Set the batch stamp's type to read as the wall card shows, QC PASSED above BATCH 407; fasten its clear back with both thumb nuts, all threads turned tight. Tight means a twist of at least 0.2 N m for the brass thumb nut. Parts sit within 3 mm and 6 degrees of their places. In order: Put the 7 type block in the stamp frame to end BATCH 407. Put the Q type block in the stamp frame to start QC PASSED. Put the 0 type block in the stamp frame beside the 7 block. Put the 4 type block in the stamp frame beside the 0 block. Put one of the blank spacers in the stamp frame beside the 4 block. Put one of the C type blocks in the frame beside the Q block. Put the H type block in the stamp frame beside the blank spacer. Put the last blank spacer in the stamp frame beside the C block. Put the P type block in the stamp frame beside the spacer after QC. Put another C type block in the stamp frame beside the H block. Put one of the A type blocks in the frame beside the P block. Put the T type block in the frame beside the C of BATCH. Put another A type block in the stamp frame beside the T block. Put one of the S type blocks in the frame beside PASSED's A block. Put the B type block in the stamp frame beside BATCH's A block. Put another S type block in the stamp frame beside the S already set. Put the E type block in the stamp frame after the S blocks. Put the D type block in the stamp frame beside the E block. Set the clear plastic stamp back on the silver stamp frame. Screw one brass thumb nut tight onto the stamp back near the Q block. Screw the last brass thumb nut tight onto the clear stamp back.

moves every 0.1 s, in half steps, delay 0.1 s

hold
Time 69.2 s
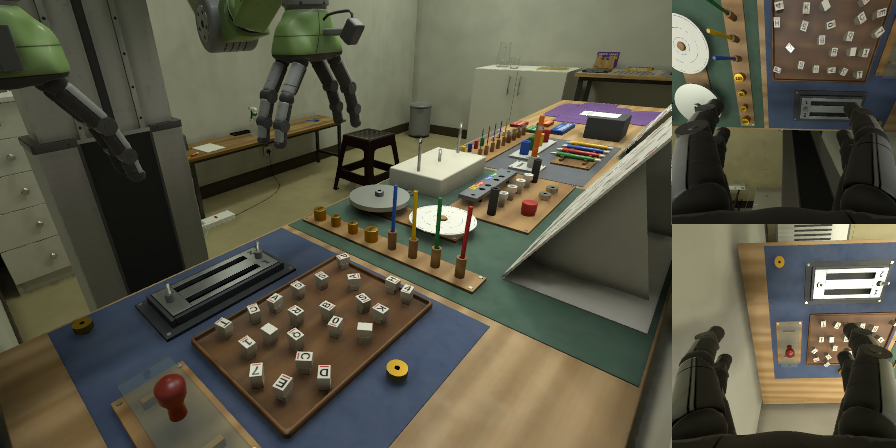C527 R432534334500600500569500572126t518426647i518574647m482574647r482426647e378498381 L492534388500600500431500428126t518574647i518426647m482426647r482574647e452499447

L498500502
hold
R498498502
R498498502
L500498500
hold
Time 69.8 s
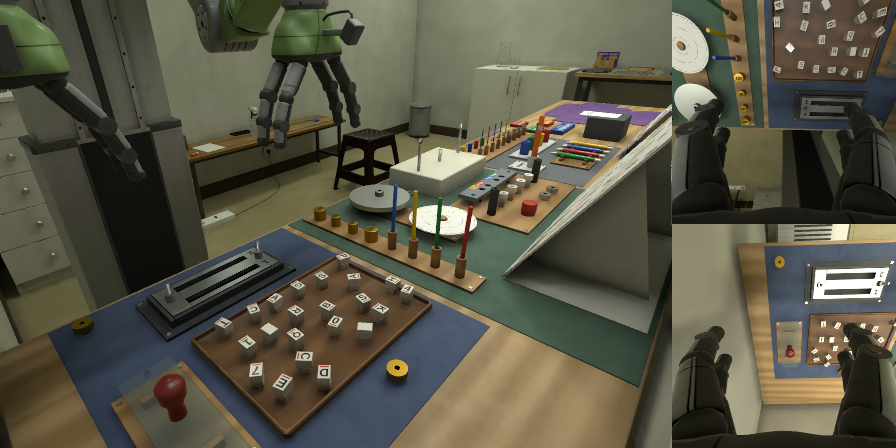C527 R432534334500600500569500572126t518426647i518574647m482574647r482426647e378498381 L492534388500600500431500428126t518574647i518426647m482426647r482574647e452499447

hold
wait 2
R500500502t500506500i500494500m500494500r500506500 L500500498
R500502502500496500500t500512500i500489500m500489500r500511500 L504500494500498500500
R504504502500490500500t500511500i500489500m500489500r500511500 L513500480500494500500
R508506504500486500500t500509499i500490499m500490499r500510499 L523500465500490500500
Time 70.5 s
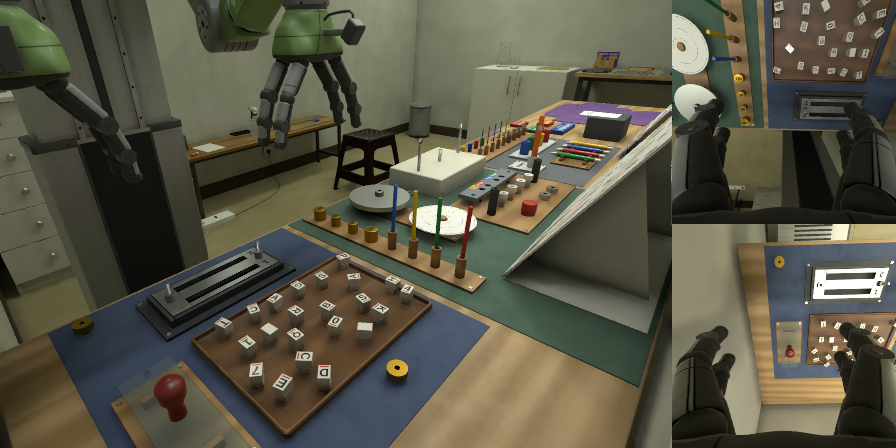C527 R432534334500600500569500573118t518433647i518567647m482567647r482433647e378498381 L493534387500600500431500428126t518574647i518426647m482426647r482574647e452499447

R512510506500478500500t500506500i500489500m500489500r500511500 L534504451500486500500
R516514507500472500500t500505500i500489500m500489500r500511500 L540504443498482500500
R518514507500468500500t500505500i500488500m500488500r500512500 L548504442498480498500
R518514509500468500500t500507500i500489497m500489497r500511497 L558504448498480498500
R518514511500466500500t500508500i500489492m500489492r500511492 L573504462500480500500e548494450
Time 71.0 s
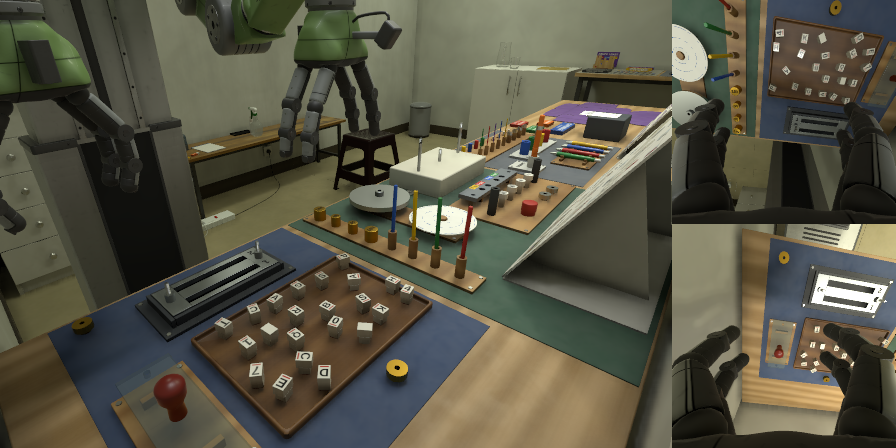C527 R435537335500600500553500585089t518445647i518550647m482550647r482450647e379500380 L501535375500600500441500419126t518574647i518426647m482426647r482574647e461500434

R518514511500466500500t500508500i500487486m500487486r500513486e506516494 L589502483498478500500e547482462
R518516513500466500500t500509496i500489487m500489487r500511487e506516494 L598502515498478498500e545482481
R518516513500466498500t500509492i500496493m500496493r500504493 L601504543498478498500e540492499
R518514513500466498500t500509490i500498497m500498497r500502497 L596504569498478498500
R518514513500468500500t500509490 L585504585498478498500
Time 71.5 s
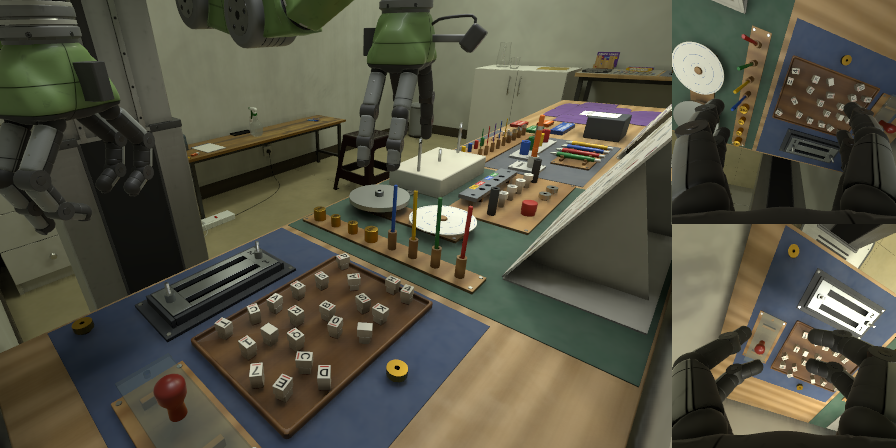C527 R440541337500600500524500597056t518459643i518531632m482531632r482469632e380503378 L524536373499600500457500410126t518574647i518426647m482426647r482574647e473496426

R516514513500468500500t500504494 L575504597500480498500
R516514513500466500500t500502496 L567504600500480498500
R516514511500468500500t500502497 L559504598502480498500
R516514511500470498500t500502501i500495498m500495498r500505498 L549504594502480498500
R512512510500474498500t500499501i500500499m500500499r500500499 L537502581502484498500
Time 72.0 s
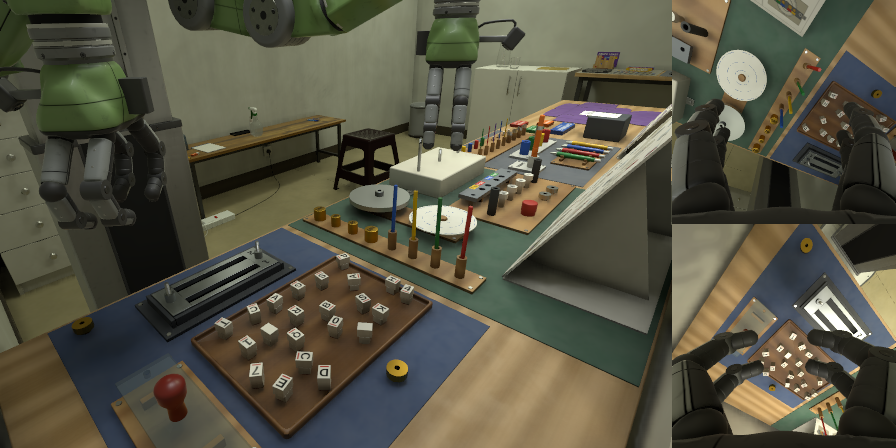C527 R445545340499600500495500600047t518467632i518531631m482531631r482469631e382504377 L543538397499600499475499403126t518574647i518426647m482426647r482574647e479497433

R508508508500480500500t500501498i500501500m500501500r500499500 L526502563500488498500
R504504504500488500500t500501498 L515500539500492498500
L505500520
R498500500
L498498500502500500500
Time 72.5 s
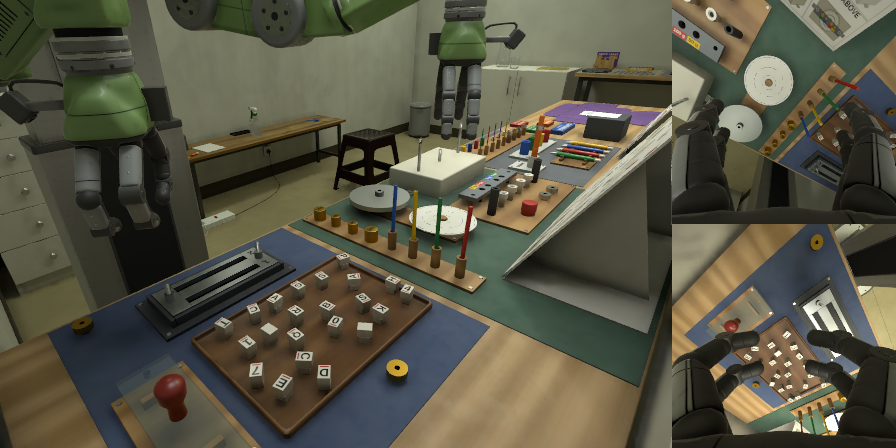C527 R447547341500600500480500598045t518469631i518530630m482530630r482470630e383505377 L550539411500600499484499401126t518574647i518426647m482426647r482574647e481497437

hold
hold
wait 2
R496498502 L496498502
hold
L496496502
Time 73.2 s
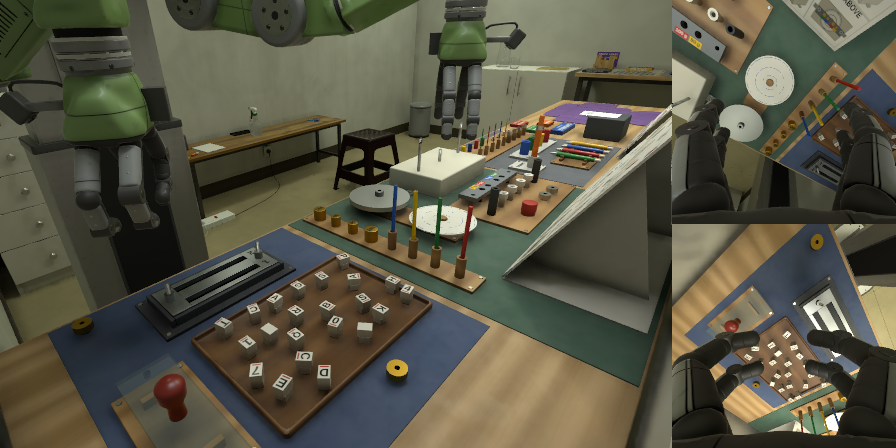C527 R447547341500600500480500598045t518469631i518530630m482530630r482469630e382505377 L550539411500600500484500401126t518574647i518426647m482426647r482574647e481497437

hold
hold
hold
Rm500494504r500506504
hold
Rm500494503r500506503
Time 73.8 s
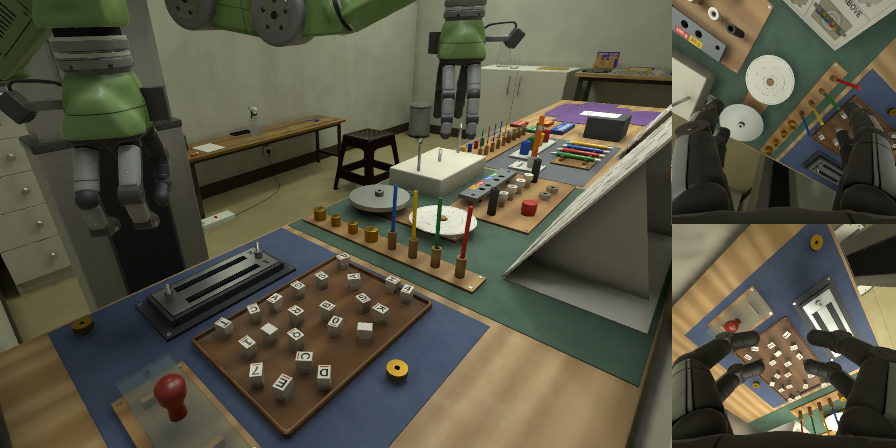C527 R447547341500600500480500598045t518469631i518530630m482530631r482470631e382505377 L550538411500600500484500401126t518574647i518426647m482426647r482574647e480497437

Rm500498503r500502503
Rm500500504r500500504
Rm500502504r500498504
Rm500503503r500497503
Rm500504503r500496503
Rm500504503r500496503
Rm500504503r500496503
Rm500504503r500496503
Rm500505503r500495503
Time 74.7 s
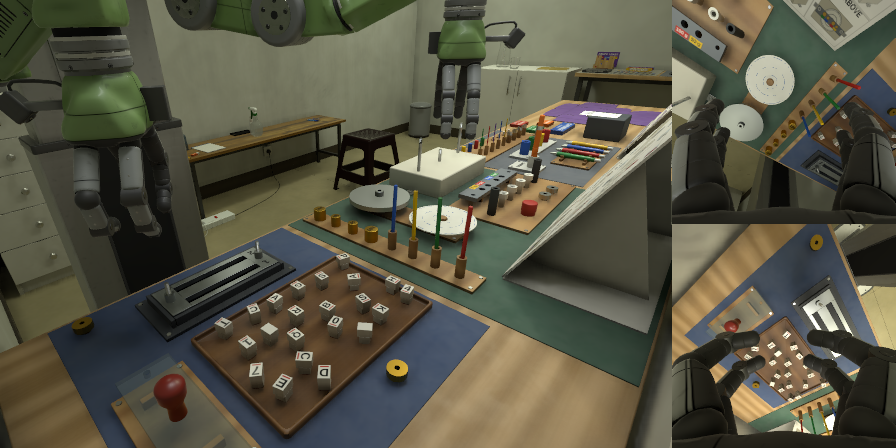C527 R447547341500600500480500598045t518469631i518530630m482532642r482468642e382505377 L550538411500600500484500401126t518574647i518426647m482426647r482574647e480497437

Rm500505503r500495503 B500501500
Rm500505502r500495502 B497508496
Rm500505502r500495502 B493521489
B489536480
B486546475
B485550474
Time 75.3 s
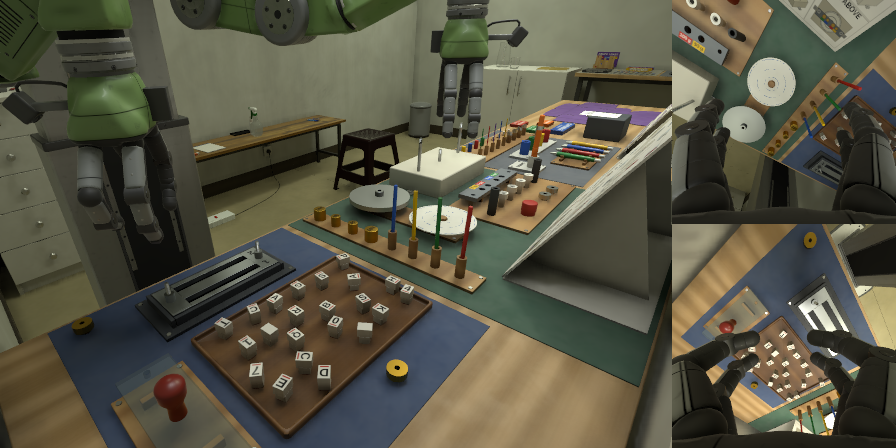C527 R447547345500600501483499599045t518469631i518530630m482540646r482460646e384505385 L552538412501600501482501402126t518574647i518426647m482426647r482574647e484497442

B485548476
L498500498 B488539480
B493525487
R490502488
hold
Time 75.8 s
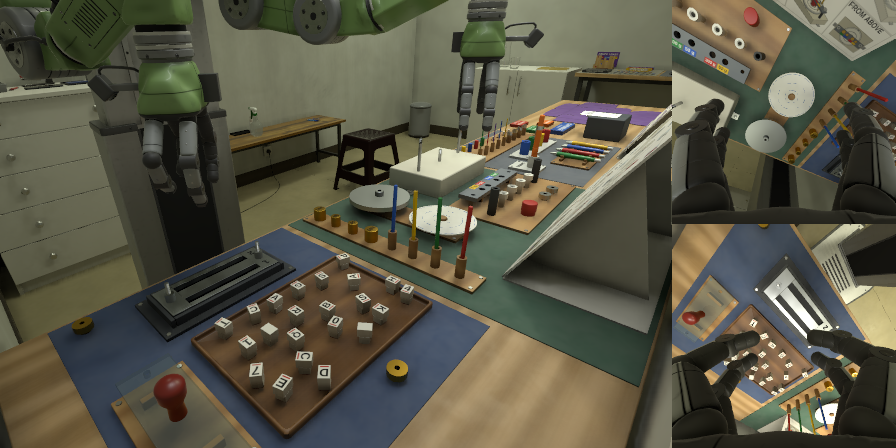C527 R454546366499600499490500600045t518469631i518531630m482541646r482459646e392505406 L563539424500600499474499403126t518574647i518426647m482426647r482574647e496497455

hold
hold
hold
hold
hold
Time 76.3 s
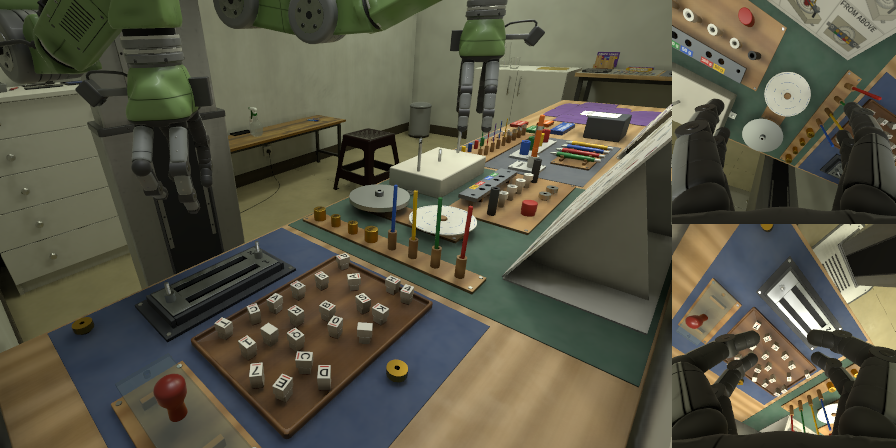C527 R452547363500600501491499600045t518469631i518531630m482541646r482459646e392505406 L561538420500600501474501403126t518574647i518426647m482426647r482574647e496497455

hold
hold
hold
hold
R498506502e500506500 L498504502e500506500
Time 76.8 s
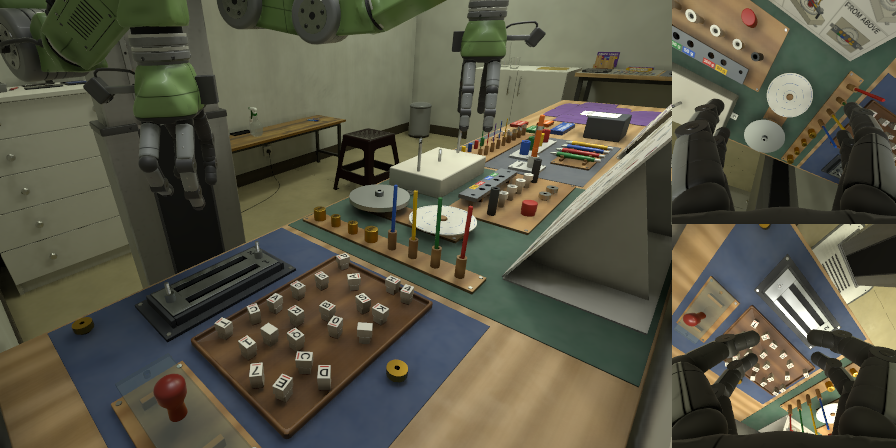C527 R453547364500600500491500600045t518469631i518531630m482541646r482459646e392505406 L562538422500600500474500403126t518574647i518426647m482426647r482574647e496497455

R498520504e500522500 L498520504e500522500
R498534504e500536500 L498536504e500538500
R500540502e502542500 L498542502e502542500
R500532500e502534498 L500532500e502532500
R498518500 L498516500e502518500
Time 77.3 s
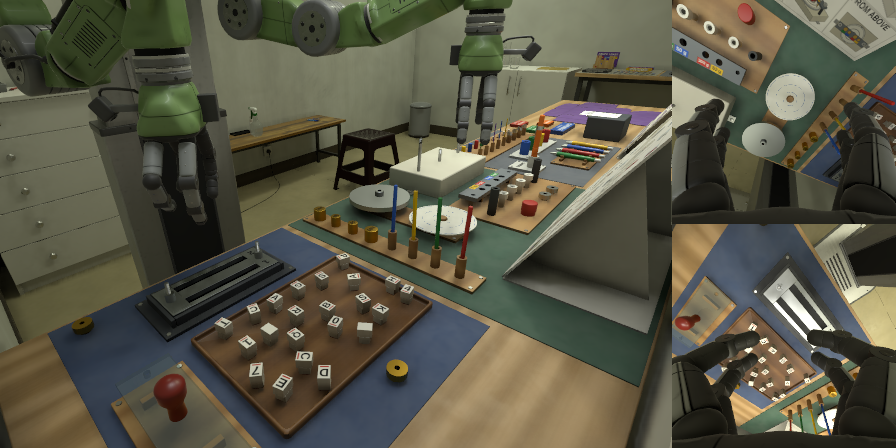C527 R453553364500600500491500600045t518469631i518531630m482541646r482459646e392511406 L562545422500600500474500403126t518574647i518426647m482426647r482574647e496503455

hold
hold
hold
hold
R502508492
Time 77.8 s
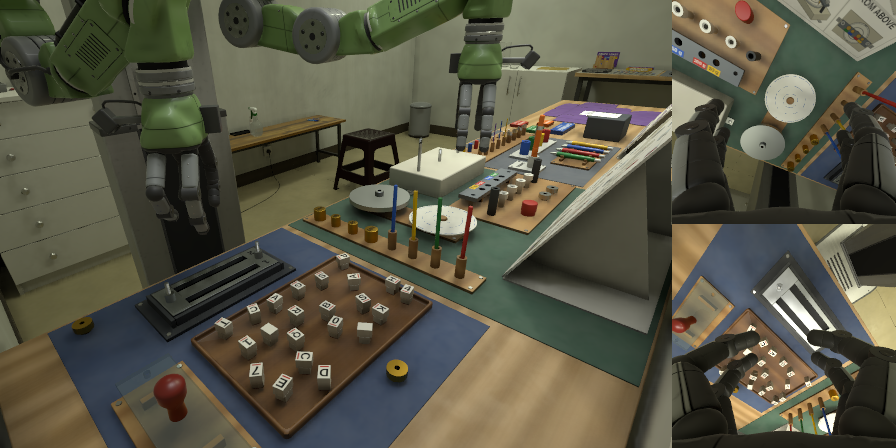C527 R453555364500600500491500600045t518469631i518531630m482541646r482459646e392514406 L562547422500600500474500403126t518574647i518426647m482426647r482574647e496505455

R509516480
R522530453
R535540425
R547550398
R556556384
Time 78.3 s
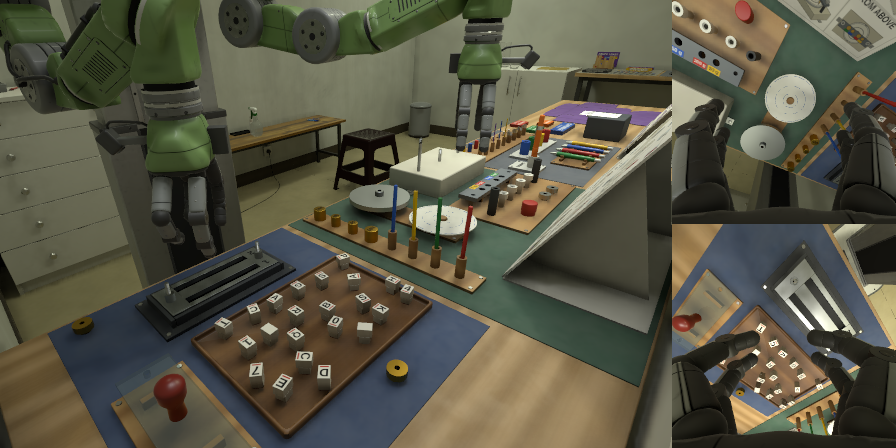C527 R457561355499600501491499600045t518469631i518531630m482541646r482459646e399516401 L562547422500600500474500403126t518574647i518426647m482426647r482574647e496505455

R556562384
R552562394
R537556423496498498500
R522548453
R509532480
